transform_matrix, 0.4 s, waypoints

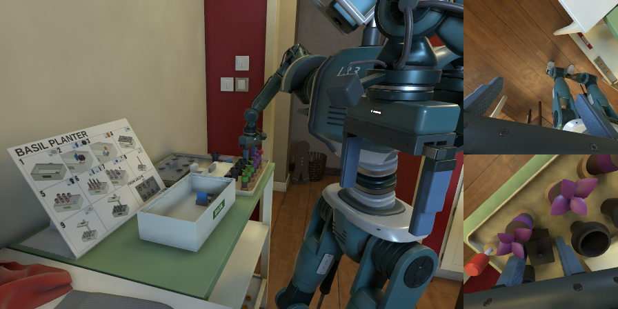R 122 -570 34, 0 0 -100, 83 56 0, 44. L 253 329 293, 0 -1 -100, 0 -100 1, 110. Base. Camera 507 589 447, -24 -92 -30, -97 25 0
right matrix: -0.556 0.831 0.005 0.122 0.831 0.556 0.002 -0.570 -0.001 0.005 -1.000 0.034; gripper: 0.044
left matrix: 1.000 0.000 -0.002 0.253 0.000 -1.000 -0.010 0.329 -0.002 0.010 -1.000 0.293; gripper: 0.110
base: 0.000 0.000 0.000

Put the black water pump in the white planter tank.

right matrix: -0.556 0.831 0.005 0.122 0.831 0.556 0.001 -0.570 -0.002 0.004 -1.000 0.034; gripper: 0.028
